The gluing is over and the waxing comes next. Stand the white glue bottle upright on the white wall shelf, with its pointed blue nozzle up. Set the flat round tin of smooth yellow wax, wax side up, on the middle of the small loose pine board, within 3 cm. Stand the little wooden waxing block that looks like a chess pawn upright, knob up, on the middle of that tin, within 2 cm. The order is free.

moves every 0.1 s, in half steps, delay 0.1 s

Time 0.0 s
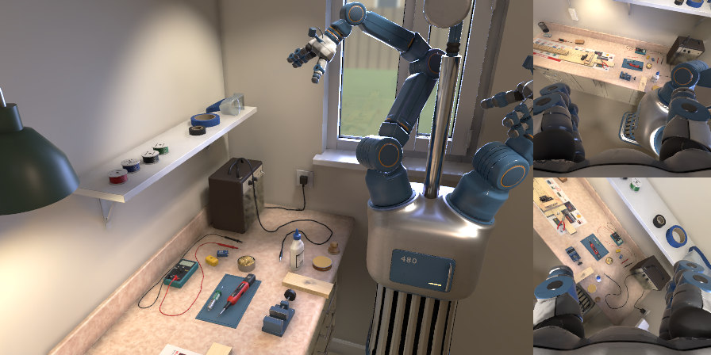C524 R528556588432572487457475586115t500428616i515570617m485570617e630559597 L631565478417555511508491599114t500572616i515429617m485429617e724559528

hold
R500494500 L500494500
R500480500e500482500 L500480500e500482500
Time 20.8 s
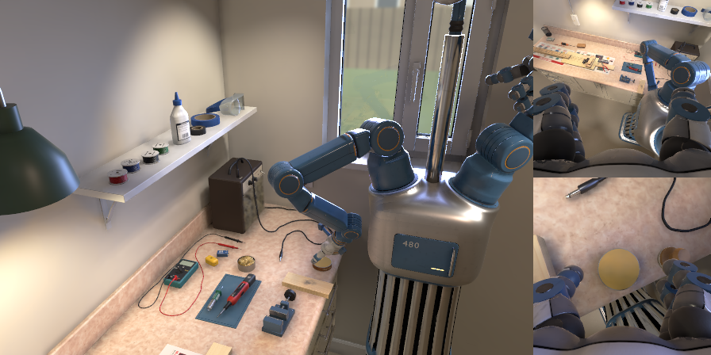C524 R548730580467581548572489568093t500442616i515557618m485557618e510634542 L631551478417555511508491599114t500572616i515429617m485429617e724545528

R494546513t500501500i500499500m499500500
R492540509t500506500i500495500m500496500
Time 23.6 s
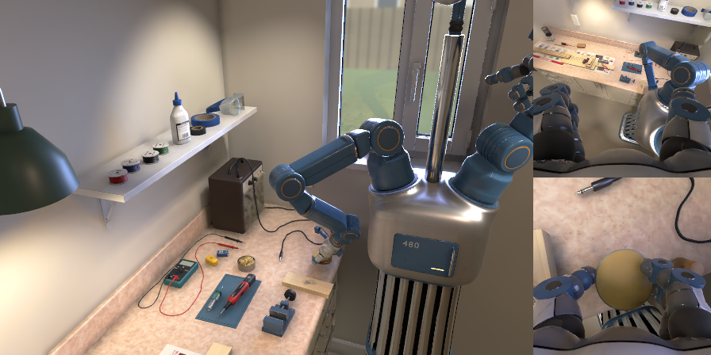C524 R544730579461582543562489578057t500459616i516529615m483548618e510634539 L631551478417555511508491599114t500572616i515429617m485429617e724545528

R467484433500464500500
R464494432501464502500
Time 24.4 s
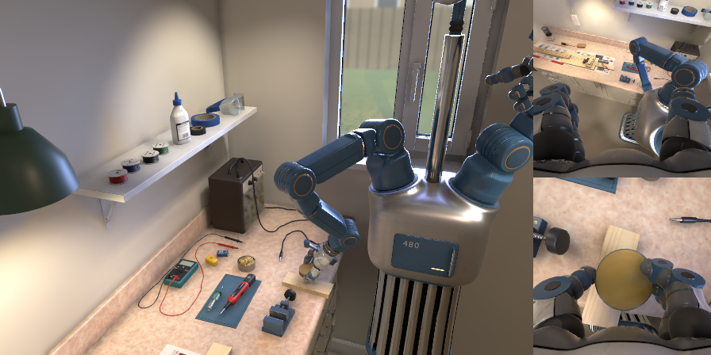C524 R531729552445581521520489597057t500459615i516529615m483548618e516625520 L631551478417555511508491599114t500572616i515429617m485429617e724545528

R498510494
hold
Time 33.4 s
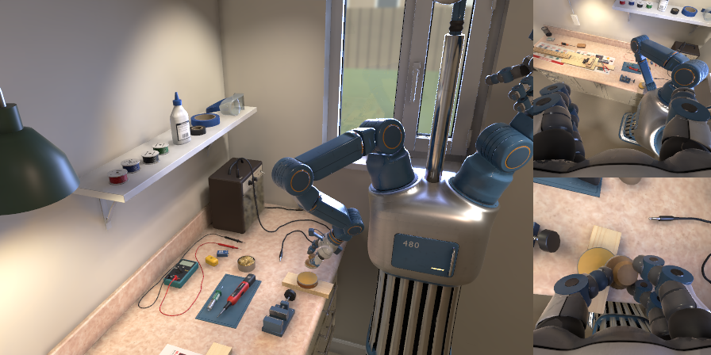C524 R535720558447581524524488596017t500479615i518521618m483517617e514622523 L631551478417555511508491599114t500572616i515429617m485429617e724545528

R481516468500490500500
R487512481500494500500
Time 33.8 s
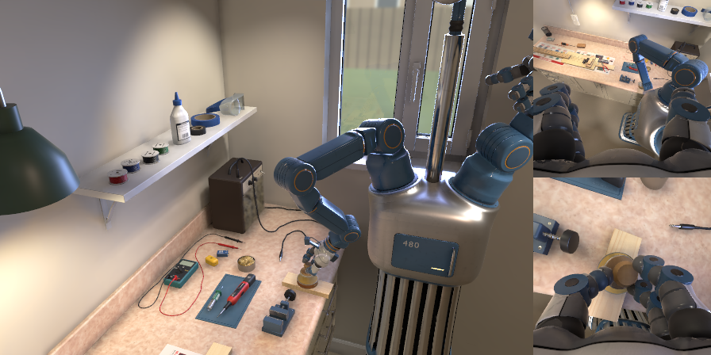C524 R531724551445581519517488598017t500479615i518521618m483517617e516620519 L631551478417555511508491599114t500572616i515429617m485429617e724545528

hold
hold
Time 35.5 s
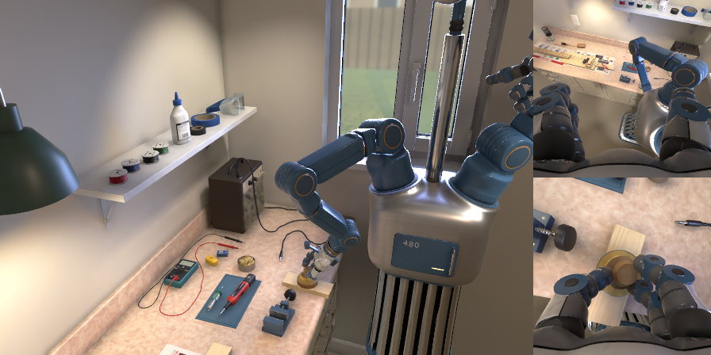C524 R531728551445581520517488598019t500478616i519522618m484517616e516624519 L631551478417555511508491599114t500572616i515429617m485429617e724545528

Rt500497500i499503500m500504501
Rt500491500i498509500m500513501
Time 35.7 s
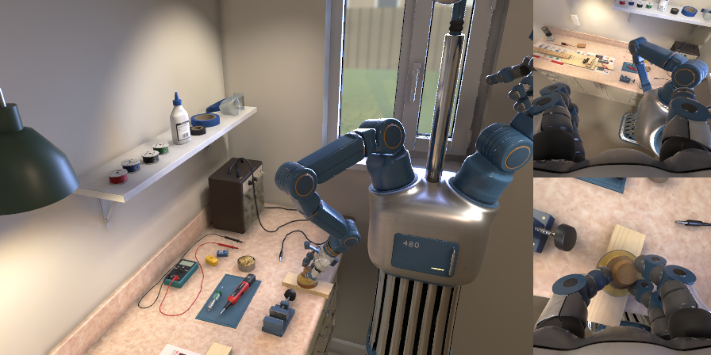C524 R531728551445581520517488598021t500477616i519523617m484518616e516624519 L631551478417555511508491599114t500572616i515429617m485429617e724545528

Rt500485500i497513500m500520501
Rt500489500i498510500m500517501
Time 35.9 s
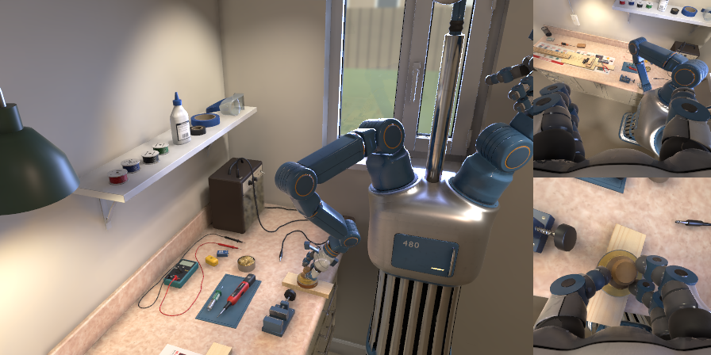C524 R531728551445581519517488598026t500474616i518525617m484521616e516624520 L631551478417555511508491599114t500572616i515429617m485429617e724545528

Rt500494500i498506500m500509500
hold
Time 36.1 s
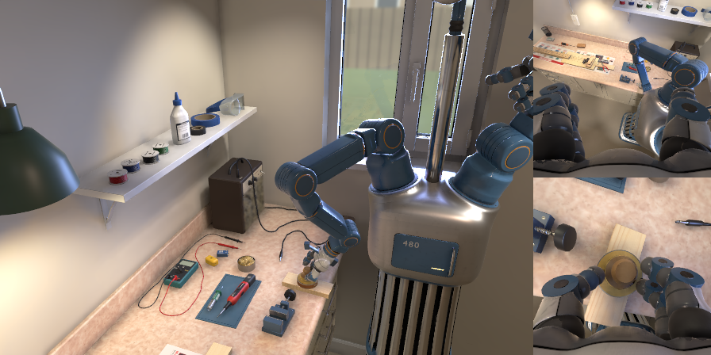C524 R531728551445581519517488598044t500466616i516532617m484532617e517624520 L631551478417555511508491599114t500572616i515429617m485429617e724545528

hold
R502492499
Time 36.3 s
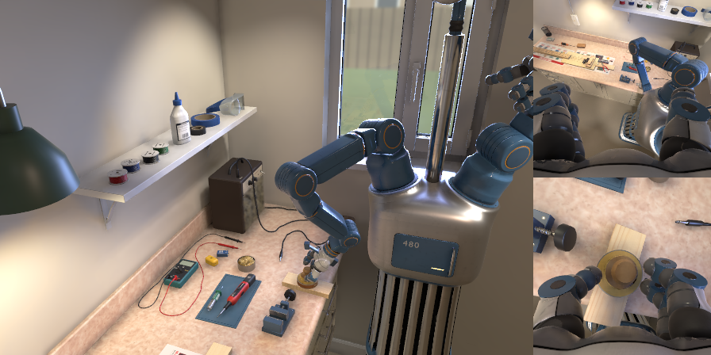C524 R531728551445581519517488598048t500464616i516534617m484535617e517624520 L631551478417555511508491599114t500572616i515429617m485429617e724545528

R504476501
R506454494t500494500i500506500m501505500
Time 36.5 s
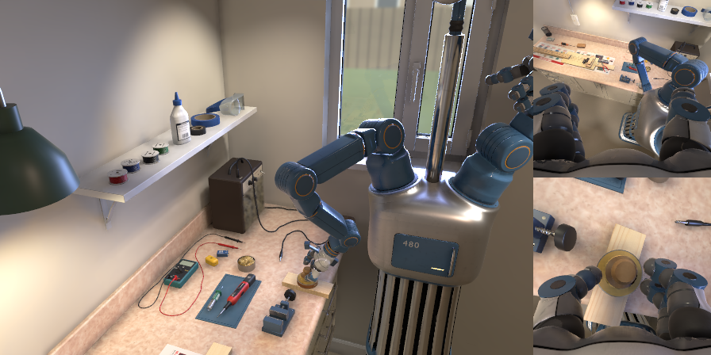C524 R531727551445581519517488598048t500464616i515534617m484535617e516624519 L631551478417555511508491599114t500572616i515429617m485429617e724545528

R506434481t500489500i500511500m501511500
R503430465t500484500i500516500m500515500
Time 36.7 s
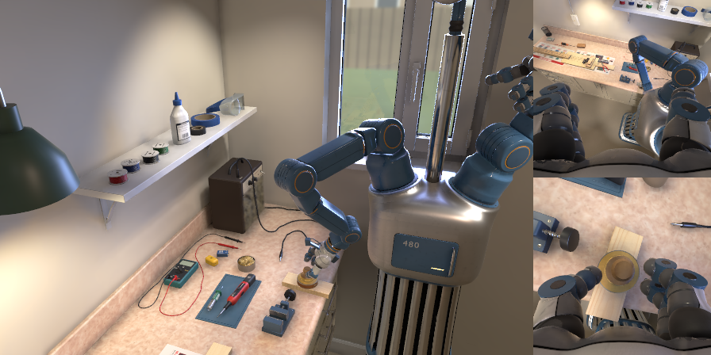C524 R532723551445582519517488598049t500464616i515535617m484535617e516620519 L630551478417555511508491599114t500572616i515429617m485429617e724545528

R499440448
R495452442m500508500
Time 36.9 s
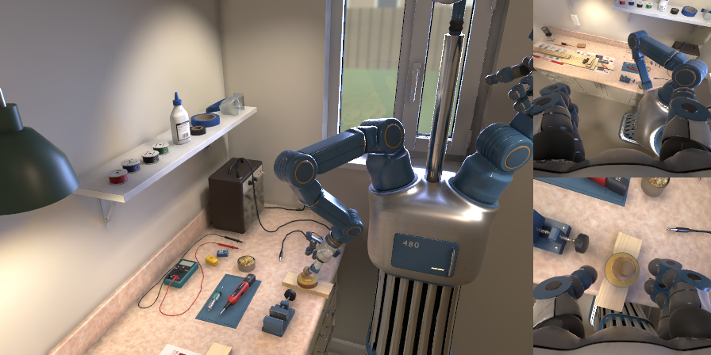C524 R533715547445582519517488598064t500456616i515542618m485542617e516611517 L631551478417555511508491599114t500572616i515429617m485429617e724545528

R495462449
R495472461
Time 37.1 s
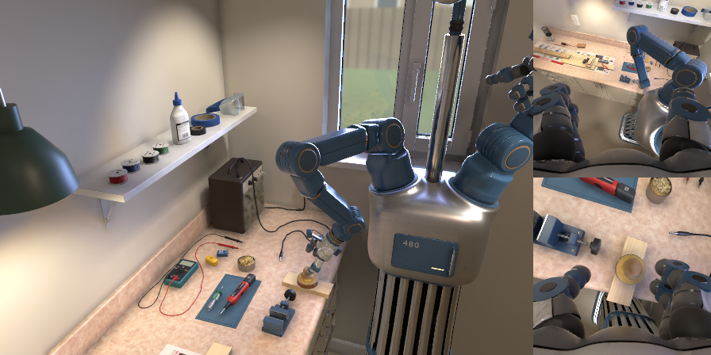C524 R532709540445581519517488598077t500449616i515549618m485549617e518603514 L631551478417555511508491599114t500572616i515429617m485429617e724545528

R497480473
R499488484
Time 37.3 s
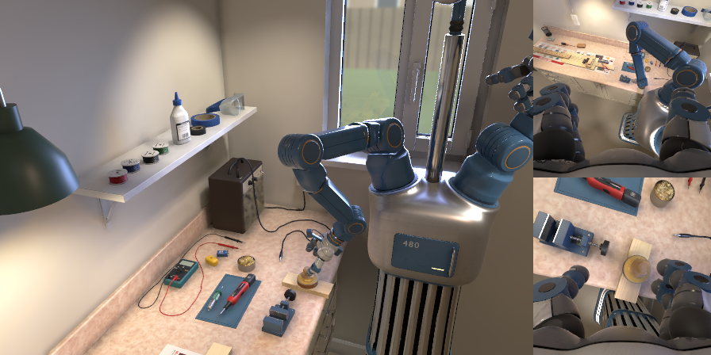C524 R532706536445581519517488598079t500448616i515550617m485550617e519598513 L631551478417555511508491599114t500572616i515429617m485429617e724545528

hold
hold
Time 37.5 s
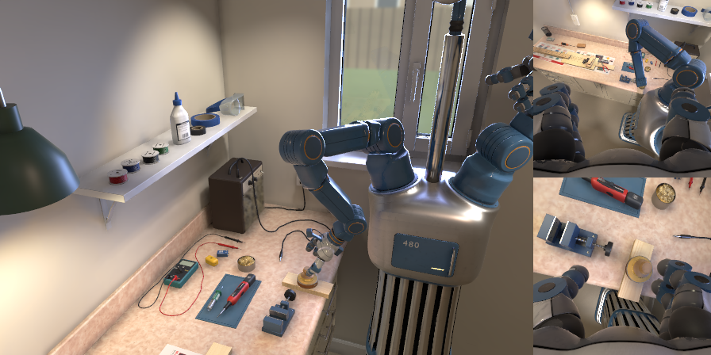C524 R532704534445581519517488598080t500448616i515551617m485550617e520595512 L631551478417555511508491599114t500572616i515429617m485429617e724545528

hold
hold
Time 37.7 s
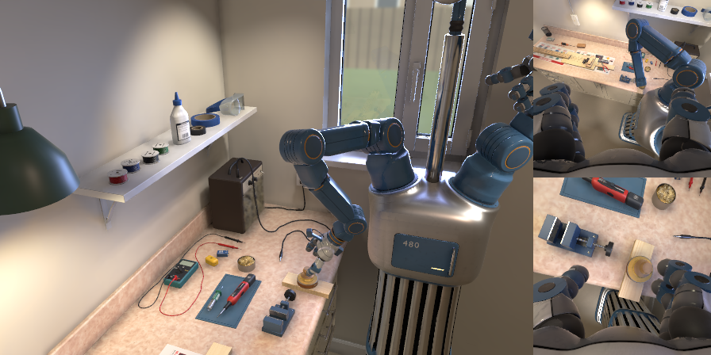C524 R532704534445581519517488598080t500448616i515551617m485550617e520595512 L631551478417555511508491599114t500572616i515429617m485429617e724545528

hold
hold
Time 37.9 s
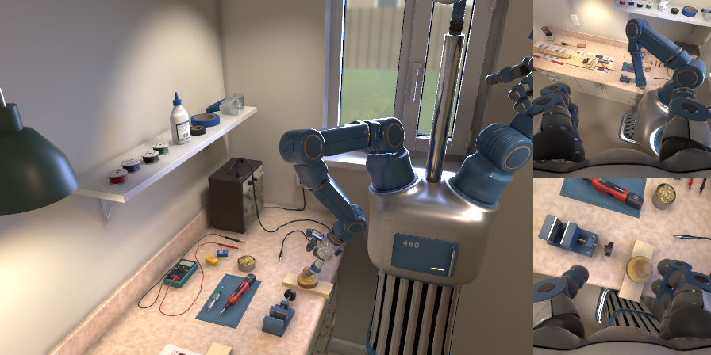C524 R531704534445581519517488598080t500448616i515551617m485550617e520595512 L631551478417555511508491599114t500572616i515429617m485429617e724545528

hold
hold
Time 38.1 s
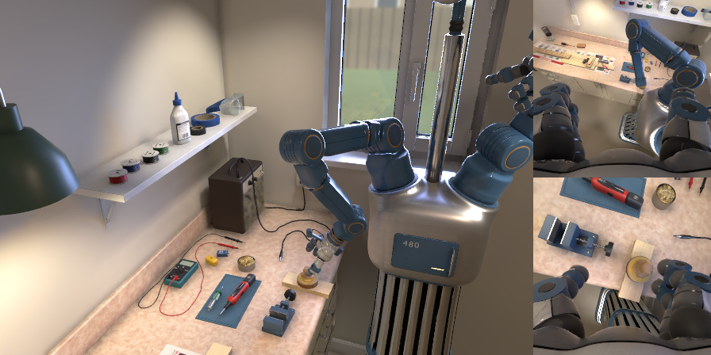C524 R531704534445581519517488598080t500448616i515551617m485550617e520595512 L631551478417555511508491599114t500572616i515429617m485429617e724545528

hold
hold
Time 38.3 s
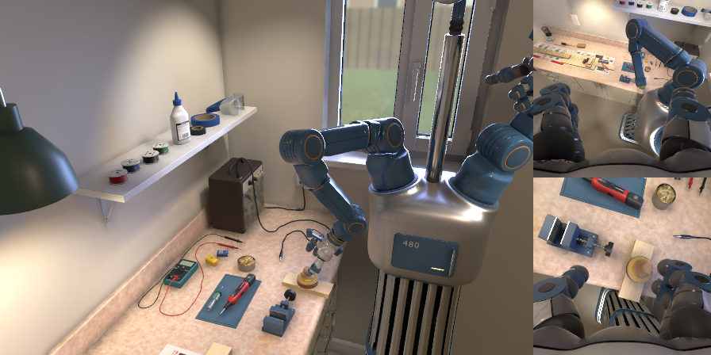C524 R531704534445581519517488598080t500448616i515551617m485550617e520595512 L631551478417555511508491599114t500572616i515429617m485429617e724545528

hold
hold
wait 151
done
